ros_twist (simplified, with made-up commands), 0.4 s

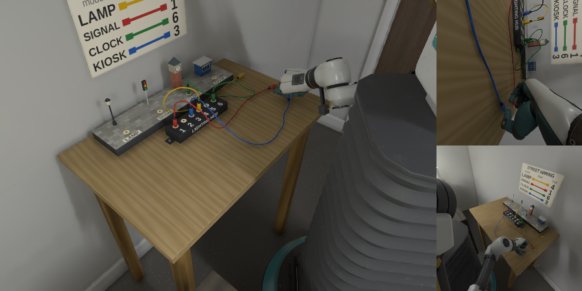R 254 -405 19, -1 -64 -77, 100 -2 0, 7, tips 18 31 106, 18 63 108, 6 43 74, -10 40 66, -22 39 60. Base. Camera 362 514 633, 11 -72 -69, -99 -14 -1

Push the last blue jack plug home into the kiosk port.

twist: {linear: {x: -0.001, y: -0.004, z: -0.037}, angular: {x: 0.00, y: 0.00, z: 0.00}}
gripper: {position: 0.007}
thumb: {thumb_x: 0.000, thumb_y: 0.000, thumb_z: 0.000}
index: {index_x: 0.000, index_y: 0.000, index_z: 0.000}
middle: {middle_x: 0.000, middle_y: 0.000, middle_z: 0.000}
ring: {ring_x: 0.000, ring_y: 0.000, ring_z: 0.000}
little: {little_x: 0.000, little_y: 0.000, little_z: 0.000}
cmd_vel: {linear: {x: 0.000, y: 0.000}, angular: {z: 0.000}}
